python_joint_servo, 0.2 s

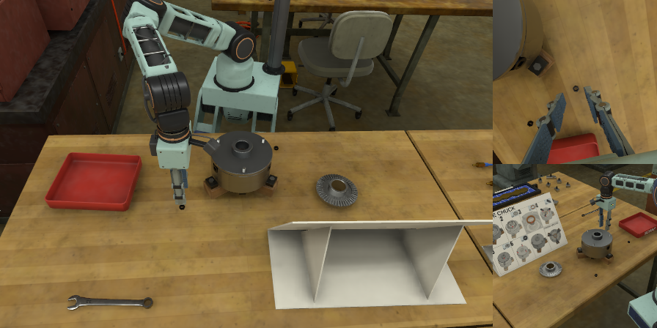R joints 43 60 81 79 -59 87 -68, 595 -27 943, 0 0 -100, 98 18 0, 39. Torso joints 274. Base. Camera 1079 175 1583, -68 -7 -73, -16 99 6
arm.servo_j([0.753, 1.051, 1.407, 1.383, -1.035, 1.522, -1.182])
arm.gripper.move(0.039)
torso.move(0.274)
base.move(0.000, 0.000, 0.000)

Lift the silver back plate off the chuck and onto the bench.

arm.servo_j([0.751, 0.966, 1.450, 1.354, -0.960, 1.595, -1.003])
arm.gripper.move(0.072)
